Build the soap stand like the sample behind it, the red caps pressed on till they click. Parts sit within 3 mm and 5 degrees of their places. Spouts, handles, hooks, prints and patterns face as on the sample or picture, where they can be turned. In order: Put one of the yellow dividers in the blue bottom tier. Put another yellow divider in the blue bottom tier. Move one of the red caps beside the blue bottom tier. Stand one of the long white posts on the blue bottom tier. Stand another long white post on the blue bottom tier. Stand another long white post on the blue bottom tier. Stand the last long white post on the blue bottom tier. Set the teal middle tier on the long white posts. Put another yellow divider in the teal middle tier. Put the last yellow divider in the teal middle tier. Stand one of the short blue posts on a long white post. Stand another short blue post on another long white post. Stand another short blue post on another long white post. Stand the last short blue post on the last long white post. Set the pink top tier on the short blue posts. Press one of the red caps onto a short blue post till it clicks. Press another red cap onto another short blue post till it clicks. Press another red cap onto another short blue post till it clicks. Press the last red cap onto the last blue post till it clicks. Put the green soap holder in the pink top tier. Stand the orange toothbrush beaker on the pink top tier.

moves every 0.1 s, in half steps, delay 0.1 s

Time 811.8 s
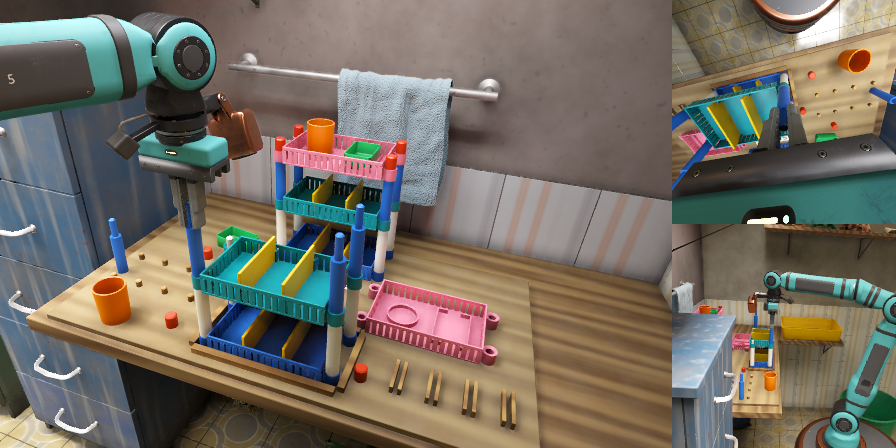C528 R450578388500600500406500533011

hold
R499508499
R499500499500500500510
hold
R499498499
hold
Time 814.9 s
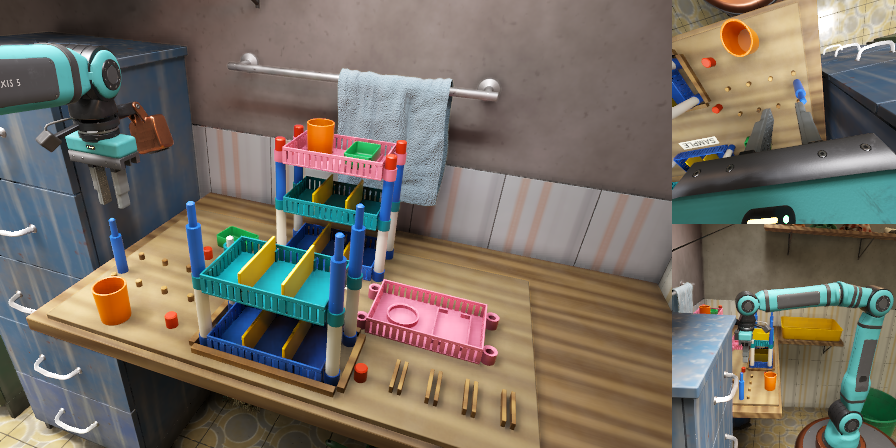C528 R399595434501600500405501533032

R469536522
R483526511
R494514503
hold
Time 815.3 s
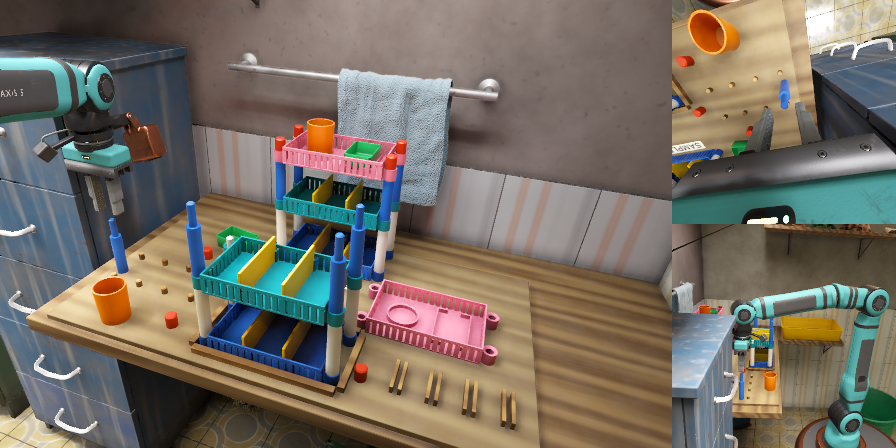C528 R394601438501600500406501533032

hold
hold
hold
R500512497
R501530499
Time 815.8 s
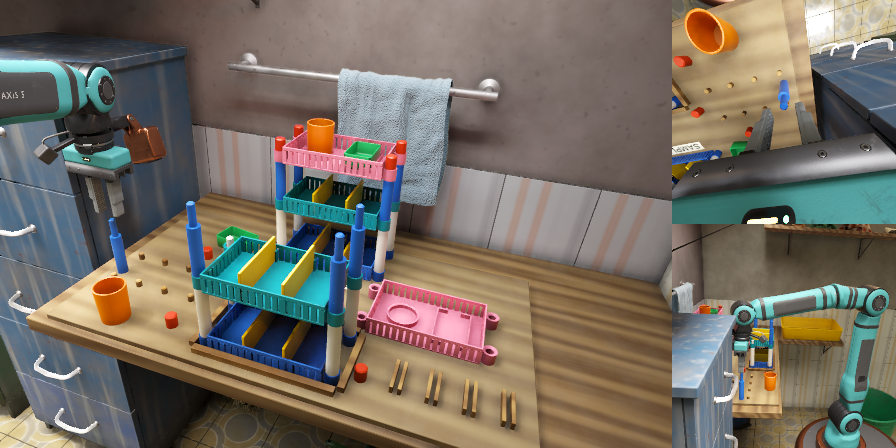C528 R394601438501600500406500533032

R501550499
R501560499
R500556497
R500546497
